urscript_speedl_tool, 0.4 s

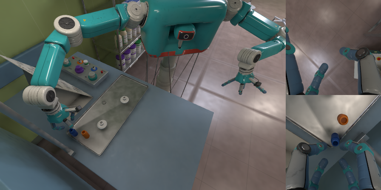R -330 595 268, 1 100 0, -59 1 -81, 36, tips 0 -25 123, 25 0 123, 0 25 123, -25 0 123. L 581 584 480, 33 92 -20, -59 3 -81, 36, tips 0 25 124, 96 0 108, 0 -24 123, -96 0 108. Base. Camera 1578, 3 81 59, 100 -3 0

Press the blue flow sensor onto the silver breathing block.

speedl(in_tool([-0.002, 0.017, 0.059, 0.00, 0.00, 0.00]), a=5) # right
rq_move(182) # right
set_thumb([0.000, 0.000, 0.000]) # right
set_index([0.000, 0.000, 0.000]) # right
set_middle([0.000, 0.000, 0.000]) # right
set_ring([0.000, 0.000, 0.000]) # right
speedl(in_tool([0.000, 0.000, 0.000, 0.00, 0.00, 0.00]), a=5) # left
rq_move(182) # left
set_thumb([0.000, 0.000, 0.000]) # left
set_index([0.000, 0.000, 0.000]) # left
set_middle([0.000, 0.000, 0.000]) # left
set_ring([0.000, 0.000, 0.000]) # left
set_base([0.000, 0.000, 0.000])
